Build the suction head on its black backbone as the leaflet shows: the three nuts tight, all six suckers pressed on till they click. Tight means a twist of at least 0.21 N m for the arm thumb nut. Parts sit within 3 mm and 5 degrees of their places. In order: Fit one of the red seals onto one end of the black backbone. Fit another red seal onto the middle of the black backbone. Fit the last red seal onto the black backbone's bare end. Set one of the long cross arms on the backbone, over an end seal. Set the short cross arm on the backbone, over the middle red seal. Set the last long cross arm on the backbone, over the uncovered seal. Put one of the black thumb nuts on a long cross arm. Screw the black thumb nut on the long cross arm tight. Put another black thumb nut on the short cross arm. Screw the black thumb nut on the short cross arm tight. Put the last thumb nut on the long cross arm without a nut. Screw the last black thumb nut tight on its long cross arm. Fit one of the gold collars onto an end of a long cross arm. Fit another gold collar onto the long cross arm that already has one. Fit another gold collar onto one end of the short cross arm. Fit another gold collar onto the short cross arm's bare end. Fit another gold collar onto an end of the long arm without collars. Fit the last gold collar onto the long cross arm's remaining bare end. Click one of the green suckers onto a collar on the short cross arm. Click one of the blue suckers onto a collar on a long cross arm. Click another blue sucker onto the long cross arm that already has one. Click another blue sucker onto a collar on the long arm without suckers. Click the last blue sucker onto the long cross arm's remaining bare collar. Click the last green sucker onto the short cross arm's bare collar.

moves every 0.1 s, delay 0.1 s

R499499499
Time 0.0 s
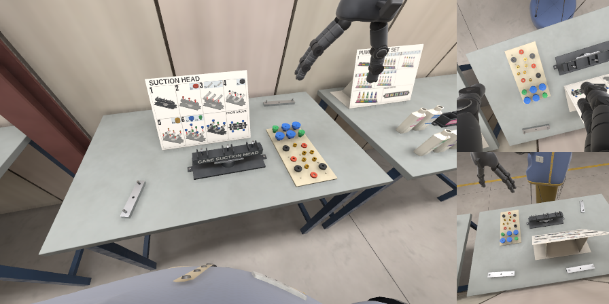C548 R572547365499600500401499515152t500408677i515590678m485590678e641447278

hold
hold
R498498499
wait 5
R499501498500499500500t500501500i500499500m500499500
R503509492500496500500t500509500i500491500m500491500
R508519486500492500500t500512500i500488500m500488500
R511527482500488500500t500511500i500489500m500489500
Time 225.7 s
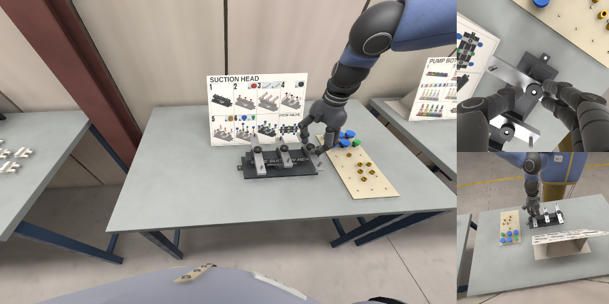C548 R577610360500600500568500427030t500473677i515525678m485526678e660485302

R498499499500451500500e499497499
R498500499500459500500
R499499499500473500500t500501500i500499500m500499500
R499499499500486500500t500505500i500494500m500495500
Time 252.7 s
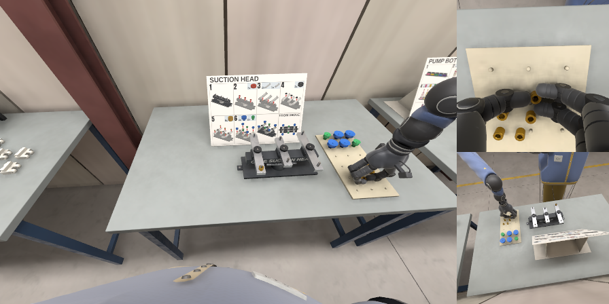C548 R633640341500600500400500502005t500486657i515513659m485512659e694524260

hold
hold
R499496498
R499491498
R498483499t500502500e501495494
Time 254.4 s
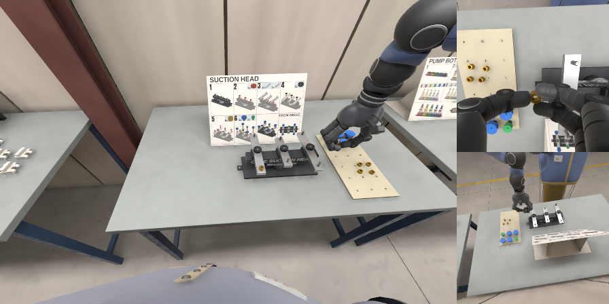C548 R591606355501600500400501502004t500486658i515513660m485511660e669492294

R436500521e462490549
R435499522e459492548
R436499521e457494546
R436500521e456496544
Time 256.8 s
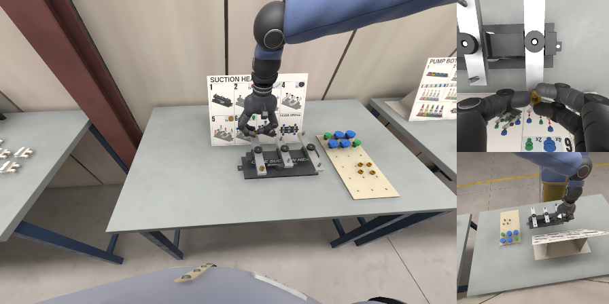C548 R528612376500600500400500502004t500486658i515513660m485511660e622488338

R499504499t500502500
R499504500t500501500
R499504500
R498504499
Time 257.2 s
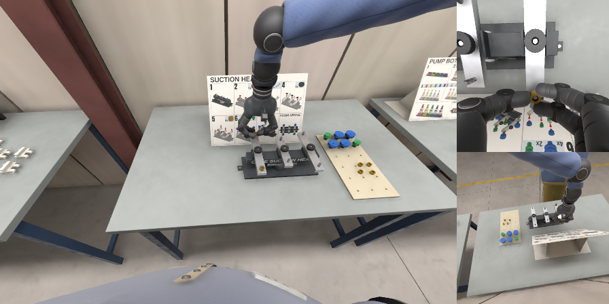C548 R528614376500600500400500502004t500486658i515513660m485511660e622490339

R499498499m500499499
hold
Rt500502499
hold
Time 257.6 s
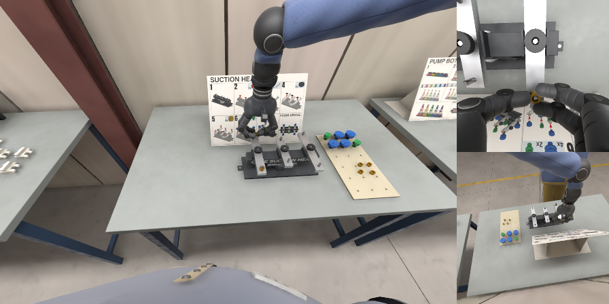C548 R528614376500600500400500502004t500486659i515513660m485511659e622490339

hold
hold
hold
R498500500
R498501500
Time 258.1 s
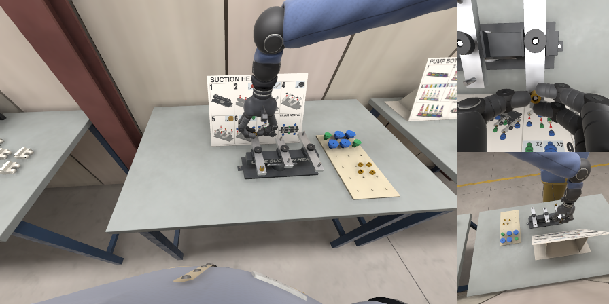C548 R528614376500600500400500502004t500486659i515513660m485511659e622490339

R499502499
R499503499
R499503500
R499502500
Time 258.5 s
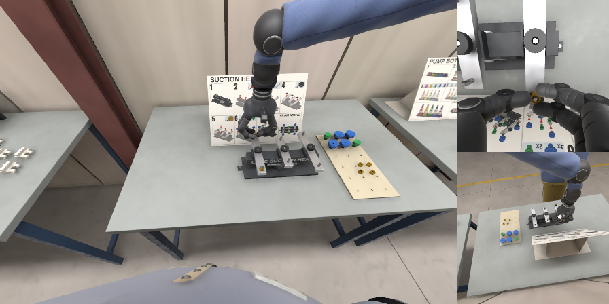C548 R528616376500600500400500502004t500486658i515513660m485511659e622491340

hold
Rm500499500
hold
hold
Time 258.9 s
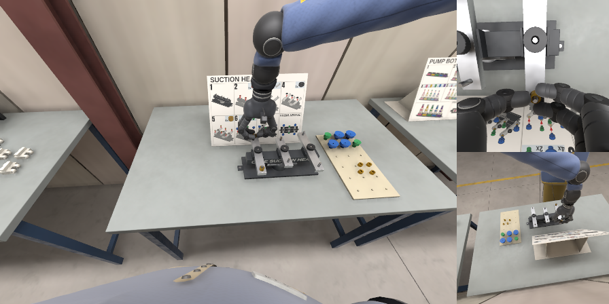C548 R528616376500600500400500502004t500486658i515513660m485511659e622491340

Ri500498499
Rt500501500i500499500m500500499
Rt500499500i500501500m500501500
Rt500497500i500503500m500503500
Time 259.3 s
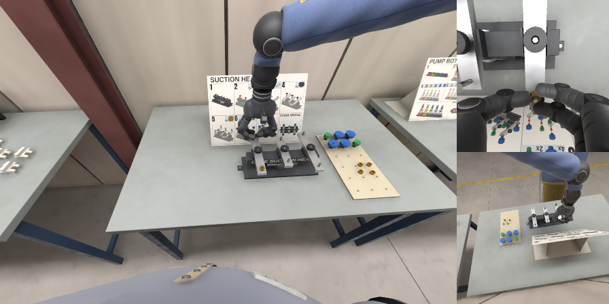C548 R528616376500600500400500502004t500486659i515513660m485511659e622491340

Rt500496500i500504500m500504500
Rt500495500i500505500m500506500
Ri500505500
Ri500503500
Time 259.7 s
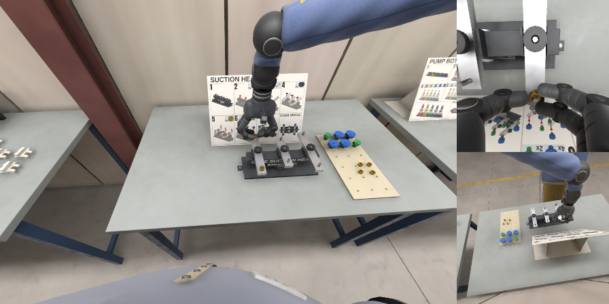C548 R528616376500600500400500502013t500481659i515517660m485516659e622491340

Ri500501500m500502501
hold
R498497499
R498491499
R500483499500499500500
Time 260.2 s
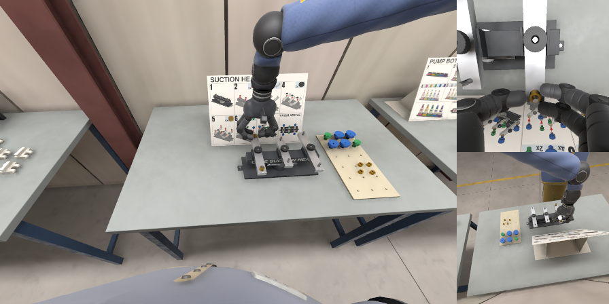C548 R528616376500600500400500502017t500479659i515519660m485519660e622490339

R506474498500495500500
R515470496500489500500e516482480
R533475494500482500500e528484472
R549483491499476500500e539491467
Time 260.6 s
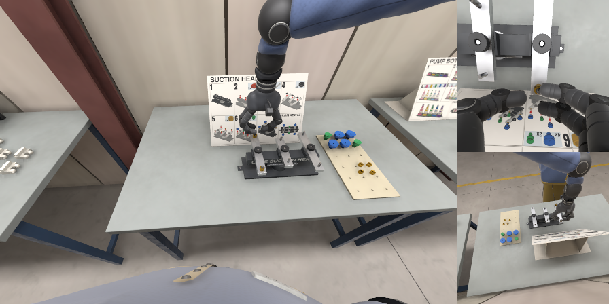C548 R533605375500600500400500490017t500479659i515519660m485519660e629483331

R557493490499472500500e544498465
R558500490499470499500e542502466
R556504490500468499500e540506467
R555505491500467499500e537507467
